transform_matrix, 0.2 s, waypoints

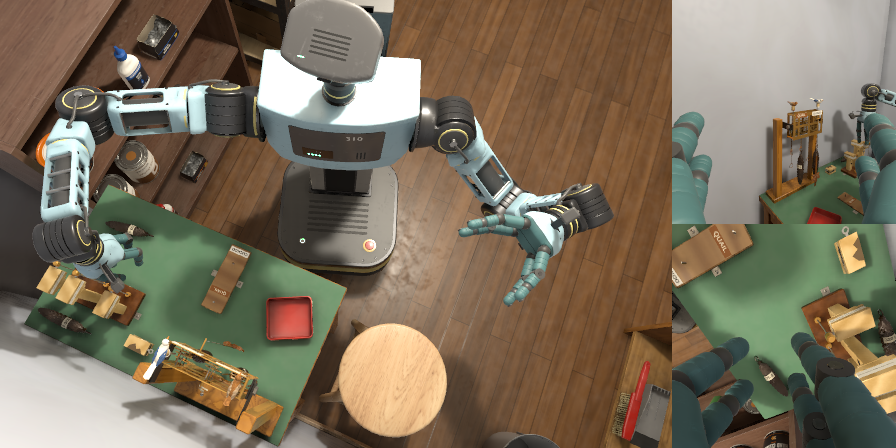R 405 -428 225, 0 0 -100, 71 -71 0, 30, tips 18 -33 131, 19 13 140, -19 11 140, -19 -33 131. L 389 276 437, 55 -82 18, -83 -55 0, 112, tips 19 66 131, 19 -66 131, -19 -66 131, -19 66 131. Base. Camera 580 33 1237, -28 -2 -96, -7 100 0
right matrix: 0.707 0.708 -0.001 0.405 0.708 -0.707 0.000 -0.428 0.000 -0.001 -1.000 0.225; gripper: 0.030; thumb: 0.018 -0.033 0.131; index: 0.019 0.013 0.140; middle: -0.019 0.011 0.140; ring: -0.019 -0.033 0.131
left matrix: -0.099 -0.832 0.546 0.389 0.151 -0.555 -0.818 0.276 0.984 0.001 0.181 0.437; gripper: 0.112; thumb: 0.019 0.066 0.131; index: 0.019 -0.066 0.131; middle: -0.019 -0.066 0.131; ring: -0.019 0.066 0.131
base: 0.000 0.000 0.000

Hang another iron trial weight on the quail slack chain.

right matrix: 0.707 0.708 0.000 0.405 0.708 -0.707 0.001 -0.429 0.000 -0.001 -1.000 0.225; index: 0.019 0.014 0.140
left matrix: -0.099 -0.832 0.546 0.389 0.151 -0.555 -0.818 0.275 0.984 0.001 0.181 0.437
base: 0.001 -0.031 0.102
